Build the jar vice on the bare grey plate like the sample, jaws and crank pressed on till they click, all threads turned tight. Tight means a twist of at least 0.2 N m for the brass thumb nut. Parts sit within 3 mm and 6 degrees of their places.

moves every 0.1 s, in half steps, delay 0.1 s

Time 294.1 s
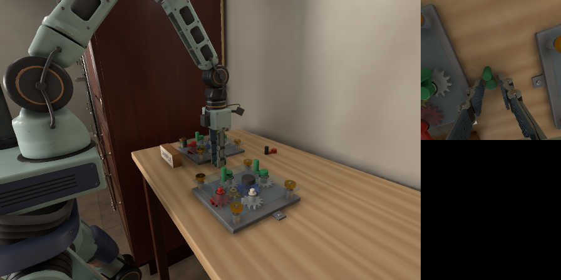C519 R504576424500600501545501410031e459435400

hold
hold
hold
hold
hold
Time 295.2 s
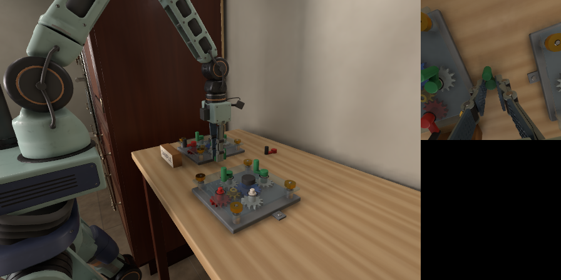C519 R504568424500600501543501410021e454431398

R528454413500516500500
R535476391500518502500
R537492383498520502500
R537498383498522500500
R535500383498520498500
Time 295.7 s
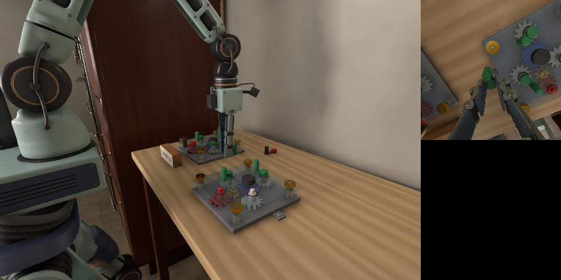C519 R511558401500600501529501404021e452425386

R535500383498518500500
R535500387498518500500
R530504405498514500500
R524506425498508498500
R515512454500504498500
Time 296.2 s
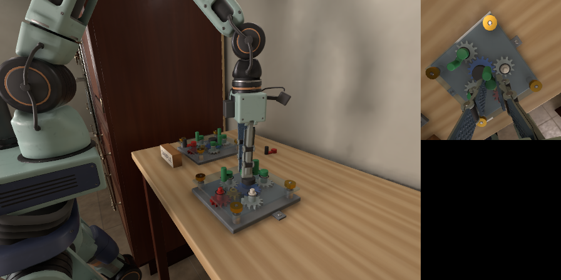C519 R521558370500600501512500401021e458427376

R506516480
R502512494498502500500
R500506500
hold
hold
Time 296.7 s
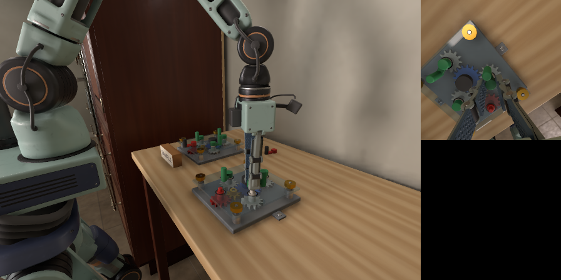C519 R523561364501600500510500400021e462429374

hold
R502502502500498500500
R504506502502496500500
R504508500
R502508500
R500510500
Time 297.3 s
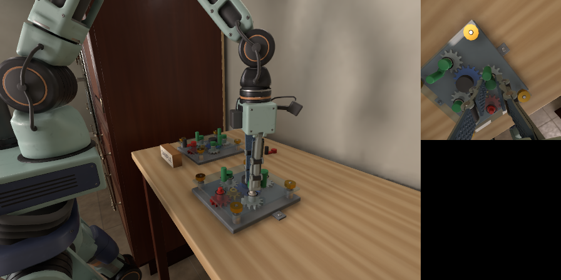C519 R524562364500600501511501401021e463430374

R498510500
R500510500
R500510500
hold
hold
